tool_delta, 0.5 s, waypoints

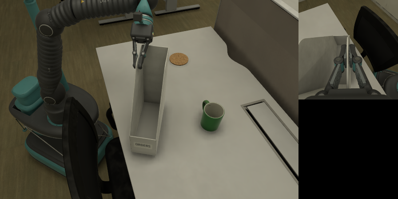R -40 515 593, -13 53 -84, -99 1 16, 3. Camera 1508, 0 76 65, 100 0 0

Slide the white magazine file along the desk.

R492504500499500501497
